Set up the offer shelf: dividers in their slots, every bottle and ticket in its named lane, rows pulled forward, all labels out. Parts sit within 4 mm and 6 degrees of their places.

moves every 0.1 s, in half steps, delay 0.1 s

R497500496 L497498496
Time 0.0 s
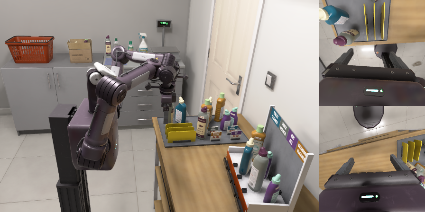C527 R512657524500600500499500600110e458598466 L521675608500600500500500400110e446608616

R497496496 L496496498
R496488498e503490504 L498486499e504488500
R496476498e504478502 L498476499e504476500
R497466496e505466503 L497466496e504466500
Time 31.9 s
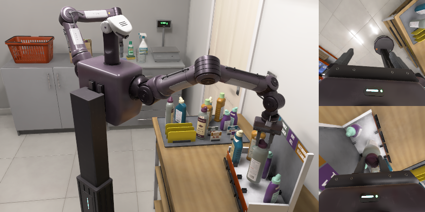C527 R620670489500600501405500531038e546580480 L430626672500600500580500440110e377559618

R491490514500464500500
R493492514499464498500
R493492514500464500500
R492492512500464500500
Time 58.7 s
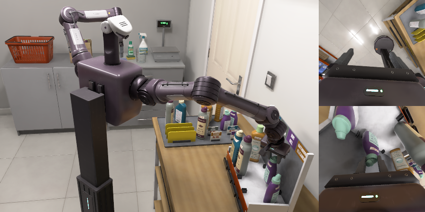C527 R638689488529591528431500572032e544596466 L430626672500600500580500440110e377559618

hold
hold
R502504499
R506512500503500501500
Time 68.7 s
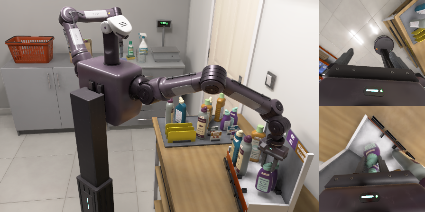C527 R626691476500600500435500576034e553590481 L430626672500600500580500440110e377559618

R491496514500536500500
R491494514502536499500
R493494516502536499500
R493496516500536500500
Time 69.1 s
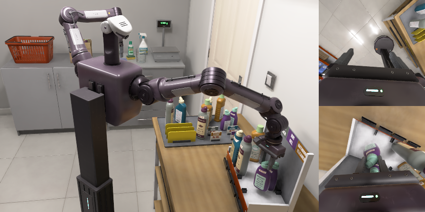C527 R625690479500600500459500591034e552591479 L430626672500600500580500440110e377559618

R494496513500536500500e503504501
R495496515500534500500
R496494517499536498500
R498496516499536498500
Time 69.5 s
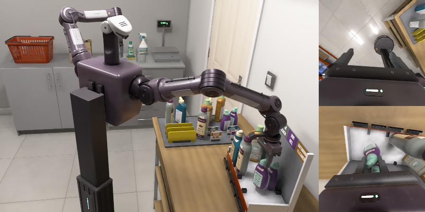C527 R624690483499600500485500599034e552593478 L430626672500600500580500440110e377559618

R500496515500536500500
R499496513500534500500
R499496513500532500500
R501494513500526500500
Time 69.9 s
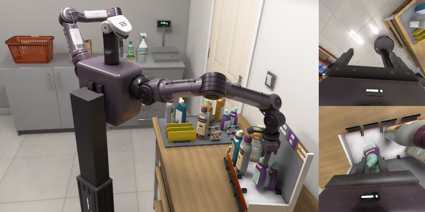C527 R625690486500600500513500599034e553595477 L430626672500600500580500440110e377559618

R497496508500518500500
R495496504502510499500
R496496501502504499500
hold
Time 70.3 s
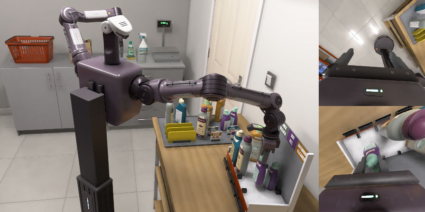C527 R625690488500600500528500596034e554597477 L430626672500600500580500440110e377559618

hold
hold
R502502499
R510510498504500499500
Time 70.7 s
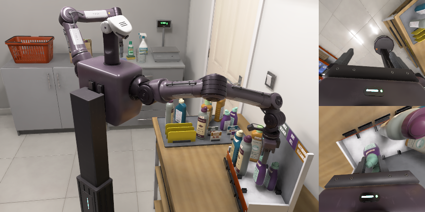C527 R626690488500600500528500596034e554597478 L430626672500600500580500440110e377559618

R514518497507500497500
R511524496507500497500
R507522497
R502520499
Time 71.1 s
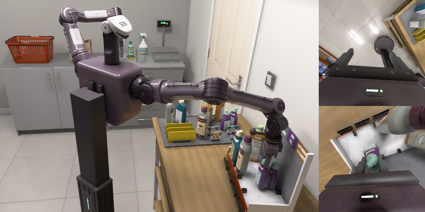C527 R629695488501600505528495596034e556601478 L430626672500600500580500440110e377559618

R497514499
R496508500
R496502500
hold
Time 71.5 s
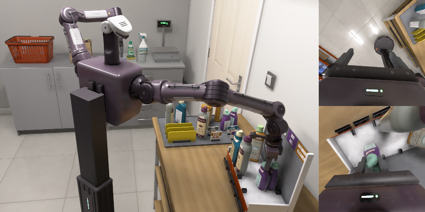C527 R630698488501600505528495596034e557603479 L430626672500600500580500440110e377559618

hold
hold
R496502500500500500515
hold
hold
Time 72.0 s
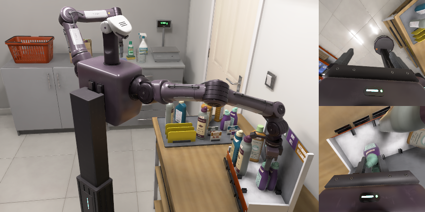C527 R630698488501600505528495596034e557603479 L430626672500600500580500440110e377559618

hold
hold
hold
R493488499
